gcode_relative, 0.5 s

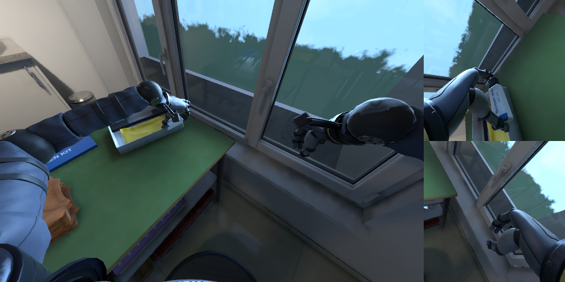R 460 -211 152, 0 0 -100, 100 0 0, 22, tips 15 28 124, 23 66 125, 6 66 126, -10 40 66, -22 39 59. L 634 238 82, 19 28 -94, -82 57 0, 96, tips 14 21 117, 21 -110 122, 4 -110 123, -18 -144 99, -35 -115 94. Base. Camera 130 11 501, 68 10 -72, 14 -99 0

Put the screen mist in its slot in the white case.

T1 G91 G1 X0.0 Y0.0 Z0.0 A0.0 B0.0 C0.0 S22.7
T2 G91 G1 X35.9 Y108.1 Z2.8 A0.0 B-0.1 C-4.7 S96.0
